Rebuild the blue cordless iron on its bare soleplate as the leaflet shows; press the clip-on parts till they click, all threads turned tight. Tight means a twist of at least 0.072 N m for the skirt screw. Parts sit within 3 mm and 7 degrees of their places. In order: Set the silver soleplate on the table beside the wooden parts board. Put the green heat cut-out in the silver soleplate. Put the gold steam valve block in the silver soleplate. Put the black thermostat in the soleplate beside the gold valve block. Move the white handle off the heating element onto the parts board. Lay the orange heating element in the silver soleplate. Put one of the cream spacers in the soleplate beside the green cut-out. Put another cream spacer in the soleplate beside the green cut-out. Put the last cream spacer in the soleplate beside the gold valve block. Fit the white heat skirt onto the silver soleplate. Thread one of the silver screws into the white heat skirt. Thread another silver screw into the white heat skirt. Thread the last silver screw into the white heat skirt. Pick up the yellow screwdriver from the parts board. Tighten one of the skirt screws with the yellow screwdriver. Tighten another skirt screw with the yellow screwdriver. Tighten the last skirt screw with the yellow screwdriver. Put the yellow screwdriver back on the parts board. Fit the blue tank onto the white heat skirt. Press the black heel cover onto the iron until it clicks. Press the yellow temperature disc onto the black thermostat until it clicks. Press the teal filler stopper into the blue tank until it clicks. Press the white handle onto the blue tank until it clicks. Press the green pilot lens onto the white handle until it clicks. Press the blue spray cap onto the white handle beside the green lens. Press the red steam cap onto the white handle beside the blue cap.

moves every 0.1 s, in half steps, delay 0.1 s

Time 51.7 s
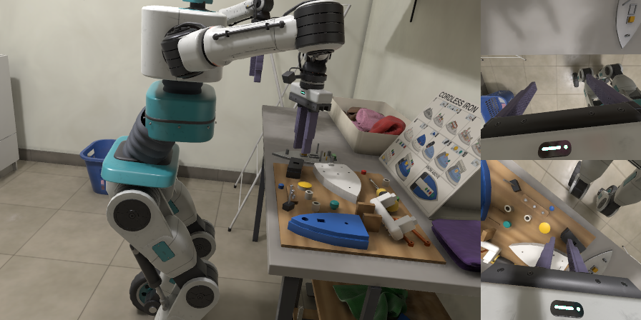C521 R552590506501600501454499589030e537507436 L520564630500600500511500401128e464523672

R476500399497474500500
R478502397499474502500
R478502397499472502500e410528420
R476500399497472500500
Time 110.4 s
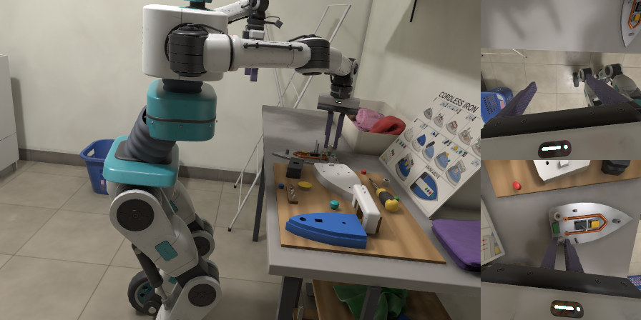C521 R587605567501600501404500529018e548526504 L516564632500600500515500401128e458523672

R501502498
R501496498
hold
R498496499
R498500499
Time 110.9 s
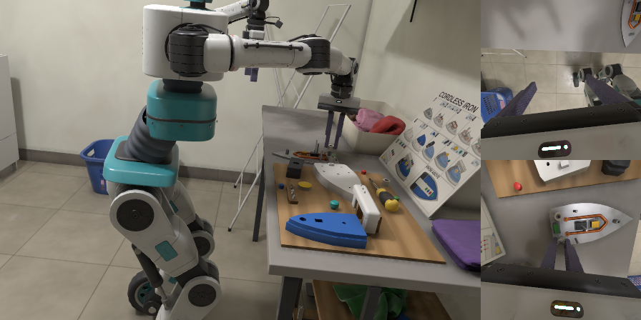C521 R588605567501600500404500529018e548526503 L516564632500600500515500401128e458523672

R500504500
R500508500
R500508500
hold
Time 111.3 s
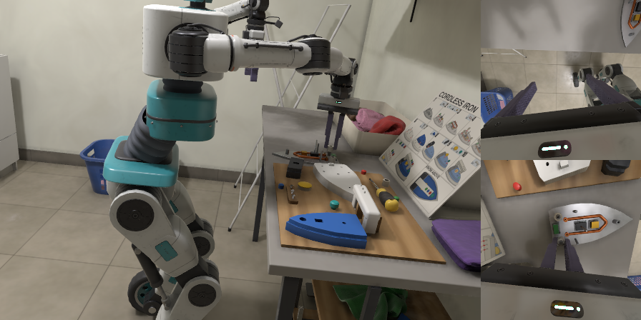C521 R587605567501600501404500529018e549526503 L516564632500600500515500401128e458523672

hold
R500502500
R500496500
hold
hold
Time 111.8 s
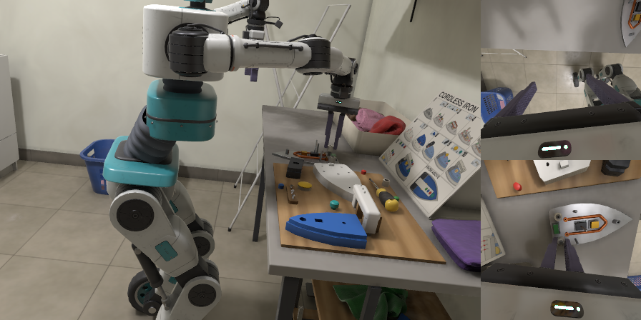C521 R587605567501600500404500529018e549526503 L516564632500600500515500401128e458523672

R503500500
R503504500
R500506500
R500508500
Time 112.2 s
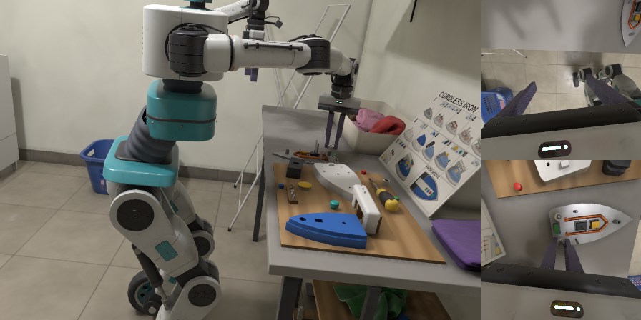C521 R588605567501600500404500529018e549526503 L516564632500600500515500401128e458523672

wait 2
R500502500
R499496502
hold
R497498500
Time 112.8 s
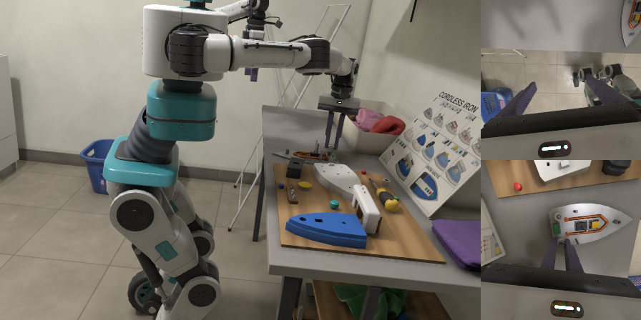C521 R588605567501600500404500529018e548526503 L516564632500600500515500401128e458523672

hold
R500502500
R500506500
R499508502
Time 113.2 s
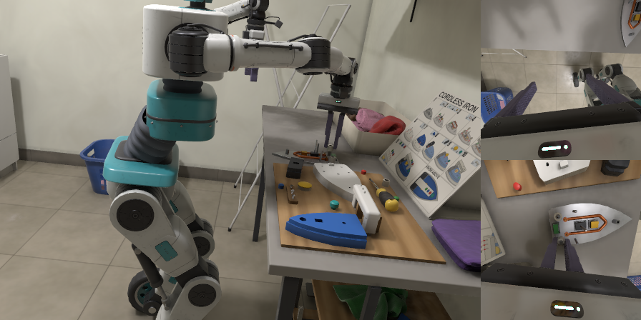C521 R587605567501600500404500529018e549526503 L516564632500600500515500401128e458523672

hold
R500502500
hold
hold
R500510500
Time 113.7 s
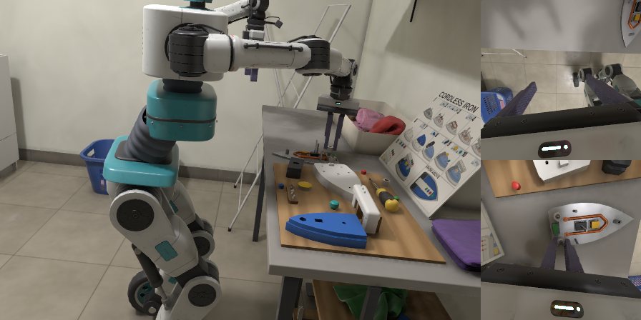C521 R587606567501600500404500529018e548526503 L516564632500600500515500401128e458523672

R500518500
R500520500
R500514500
hold
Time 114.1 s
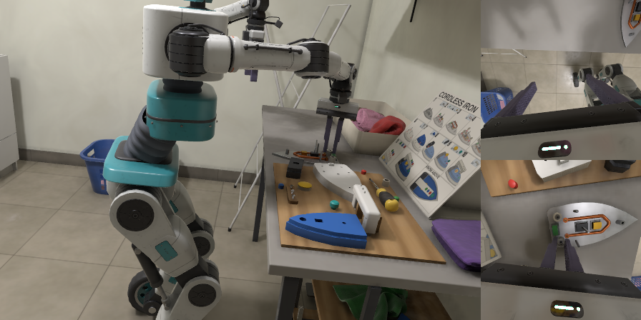C521 R587609567500600500404500529018e548528504 L516564632500600500515500401128e458523672

hold
R500502500500500500510
R500502500500500500509
hold
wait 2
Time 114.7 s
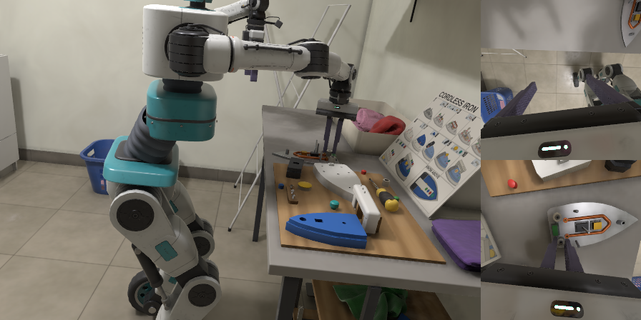C521 R587610567501600500404501529024e548528504 L516564632500600500515500401128e458523672

hold
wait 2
R501474498500500500505
R504446495
R513434477
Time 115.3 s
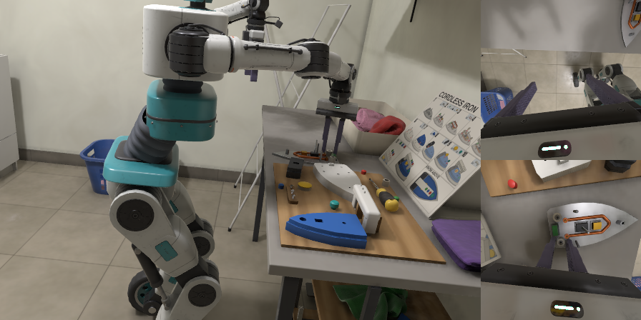C521 R587608567501600500404501529027e548527503 L516564632500600500515500401128e458523672

R525440453
R538462430499500502500
R545488418e513486446
R546500414
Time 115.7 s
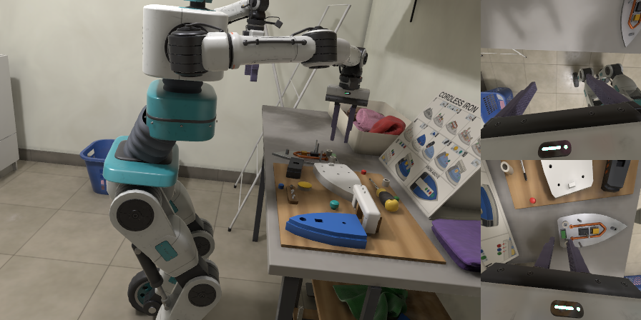C521 R593596558501600500404501529032e551520495 L516564632500600500515500401128e458523672

R547500412
R549500414
R549500414
R548500415
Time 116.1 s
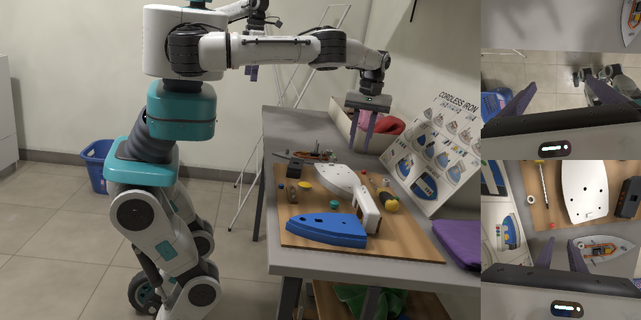C521 R602596541500600500404500529032e553520483 L516564632500600500515500401128e458523672

R546502414
R546504414
R544510423
R530524447
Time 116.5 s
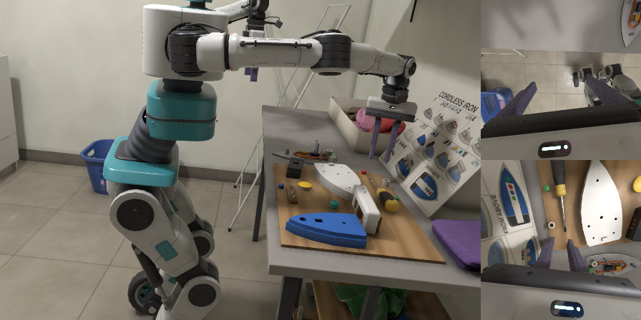C521 R613596519500600500404500529032e553521475 L516564632500600500515500401128e458523672

R514534473
R506524489
R503510497
R503500500500500500500
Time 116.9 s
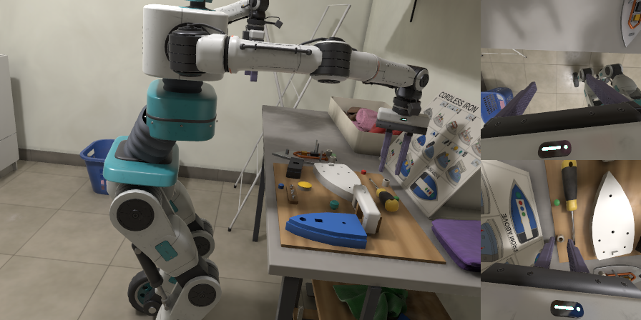C521 R618602512500600500404500529032e554525473 L516564632500600500515500401128e458523672

hold
hold
hold
hold
R499500502
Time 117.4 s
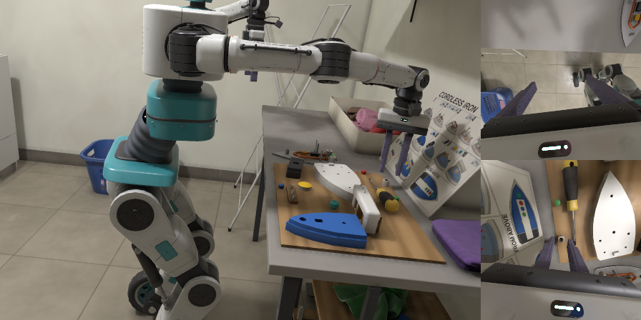C521 R618602512500600500404500529032e554525474 L516564632500600500515500401128e458523672

hold
hold
hold
R499520502
R499538502
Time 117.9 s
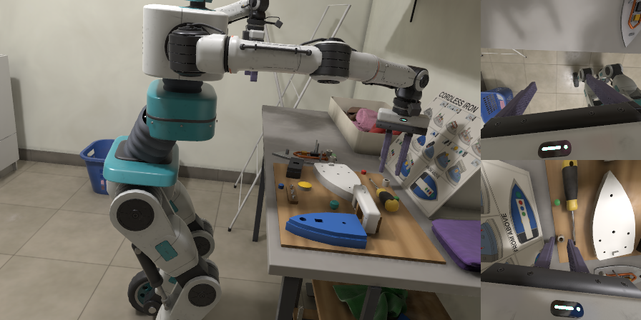C521 R618602512500600500404500529032e554525474 L516564632500600500515500401128e458523672

R499540502
R499528502
R499514502
R500504500
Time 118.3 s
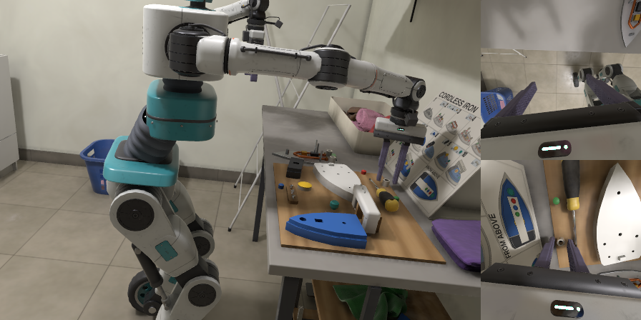C521 R618608512500600500404500529032e554529475 L516564632500600500515500401128e458523672

hold
hold
R500500500500500500468
hold
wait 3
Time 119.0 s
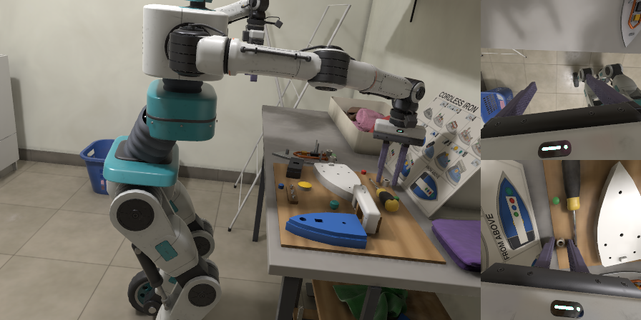C521 R618610512500600500404500529028e554529475 L516564632500600500515500401128e458523672

hold
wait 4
R500472500
R499442502
R493418505
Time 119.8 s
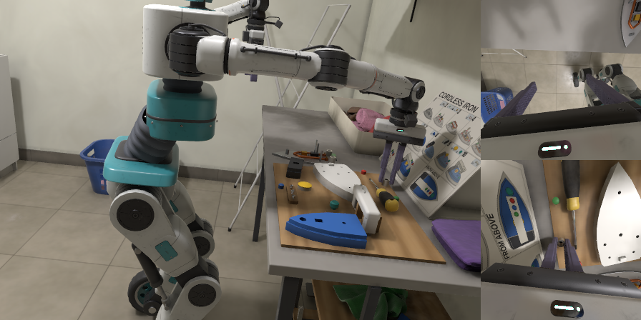C521 R617609512500600500404500529017e554528474 L516564632500600500515500401128e458523672

R484412510
R460430527
R435458545e492456475
R422480555
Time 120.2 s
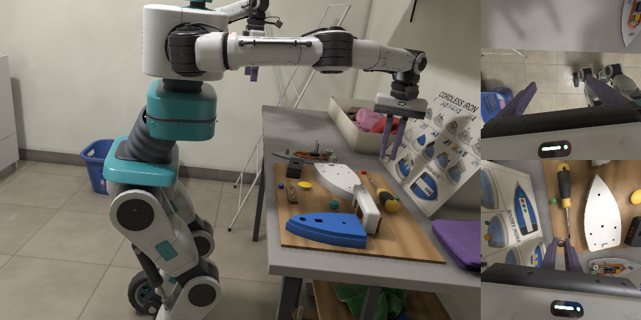C521 R613590515500600500404500529017e553518470 L516564632500600500515500401128e458523672

R417494559
R417500559
R417500559
R415500560
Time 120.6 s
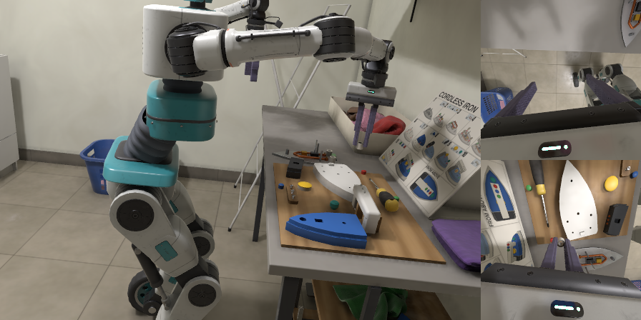C521 R596588528501600500404501529017e552512467 L516564632500600500515500401128e458523672

R415500560
R418500560
R418500560
R417500559
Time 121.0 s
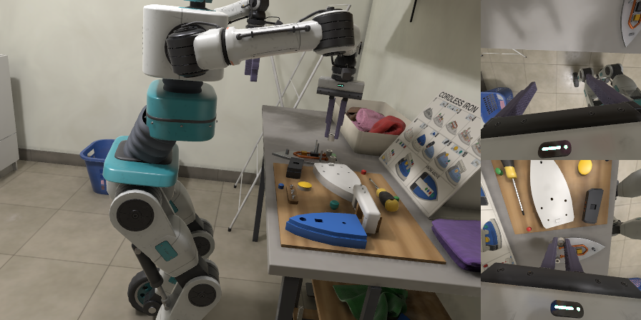C521 R577588541501600500404501529017e551509471 L516564632500600500515500401128e458523672

R417502559
R420502558
R423504554
R443516539
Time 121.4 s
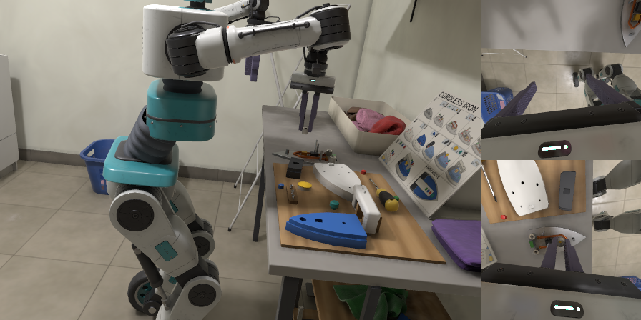C521 R559588554500600500404500529017e551508481 L516564632500600500515500401128e458523672

R468528523
R487524510
hold
hold
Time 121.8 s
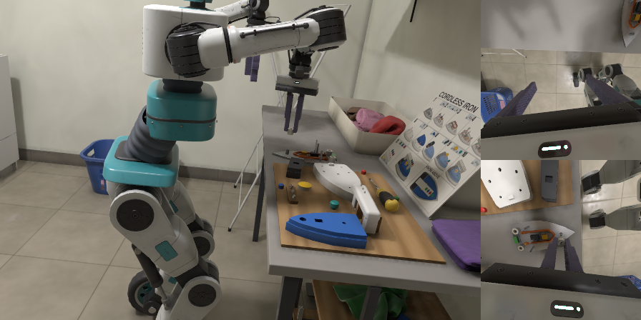C521 R551592560500600500404500529017e551509487 L516564632500600500515500401128e458523672

hold
R500526500
R500552500e502518510
R500556500
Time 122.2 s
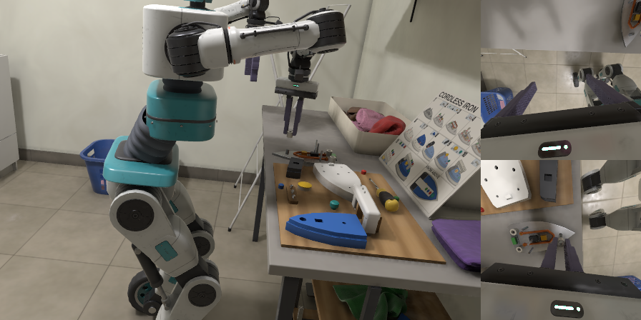C521 R550596560500600500404500529017e551510487 L516564632500600500515500401128e458523672

R500544500
R500532500
R500522500
R500512500
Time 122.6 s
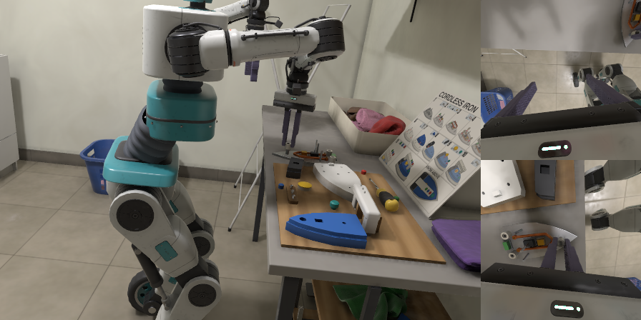C521 R551605560500600500404500529017e551514488 L516564632500600500515500401128e458523672

hold
hold
R500508500
R500518500
R500518500
